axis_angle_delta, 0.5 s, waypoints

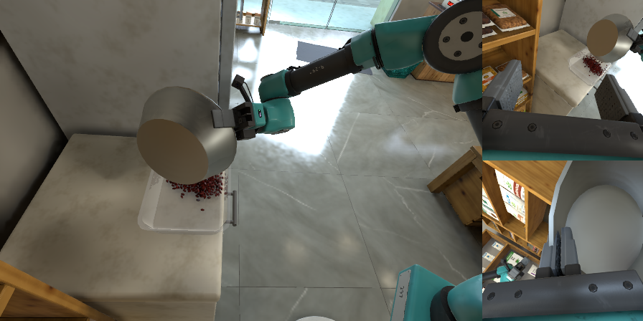R 711 -118 306, 44 85 28, 66 -10 -74, 3. L 412 327 383, 93 -32 -16, -31 -95 8, 94. Camera 473 215 656, 29 -59 -76, -84 -54 10

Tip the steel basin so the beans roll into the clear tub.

right position: 0.1 -2.7 -0.6; rotation: 0.94 0.22 -0.25 9.5; gripper: 0.0
left position: 0.0 0.0 0.0
